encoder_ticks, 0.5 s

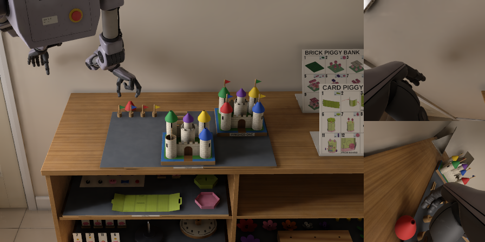R joints 11 6 56 -19 -99 115, 323 -399 87, -26 16 -95, -52 -85 0, 66, tips 15 6 124, 24 87 125, 5 87 125, -11 40 66, -27 38 59. L joints 53 -23 8 136 33 -135, 615 -95 184, 0 0 -100, -100 0 0, 96, tips 15 12 123, 26 -105 124, 5 -106 125, -16 -106 122, -40 -102 103. Torso joints 709. Base. Camera -1680 479 1251, 74 -43 -52, -51 -86 -1
2176,2111,2680,1831,917,3360,66,15,6,124,24,87,125,5,87,125,-11,40,66,-27,38,59,2652,1782,2139,3599,2428,516,96,15,12,123,26,-105,124,5,-106,125,-16,-106,122,-40,-102,103,709,0,0,2048

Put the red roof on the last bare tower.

2234,2107,2469,1827,1063,3409,66,15,6,124,24,87,125,5,87,125,-12,40,65,-27,38,59,2652,1782,2140,3599,2428,516,96,15,12,123,26,-105,124,5,-106,125,-16,-106,122,-40,-102,103,709,0,0,2048
